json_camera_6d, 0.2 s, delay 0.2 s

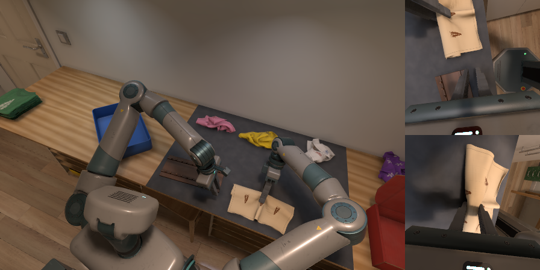R 267 278 963, -21 90 37, -34 29 -90, 31. L 58 234 922, 23 67 71, -40 73 -56, 19. Base. Camera 1820, 3 -67 -74
{"right": {"position": [0.267, 0.278, 0.963], "rotation": [0.918, 0.315, -0.242, -0.336, 0.290, -0.896], "gripper": 0.031}, "left": {"position": [0.058, 0.234, 0.922], "rotation": [0.889, 0.151, -0.433, -0.396, 0.729, -0.559], "gripper": 0.019}, "base": [0.000, 0.000, 0.000]}

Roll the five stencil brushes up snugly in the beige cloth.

{"right": {"position": [0.271, 0.269, 0.965], "rotation": [0.917, 0.319, -0.241, -0.268, 0.041, -0.963], "gripper": 0.025}, "left": {"position": [0.058, 0.234, 0.922], "rotation": [0.889, 0.150, -0.433, -0.396, 0.728, -0.560], "gripper": 0.019}, "base": [0.000, 0.000, 0.000]}
